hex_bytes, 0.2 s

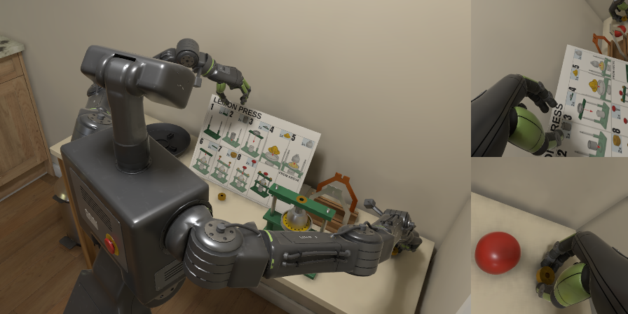R 559 961 794, 0 100 0, 84 0 55, 21, tips 16 28 125, 24 65 126, 6 64 125, -10 40 59, -21 40 54. L 40 644 1107, 22 95 22, -97 23 -2, 34, tips 14 -22 124, 24 -71 125, 6 -71 125, -10 -40 66, -22 -39 60. Base. Camera 977, 4 62 78, 100 -7 0

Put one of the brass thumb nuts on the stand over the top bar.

7F47BD6E9800800800EED8008008008007F27F78008008008008008007FC80A7F17FD7FE803800800800A45800800800800800800800800800800800800800800800800800800
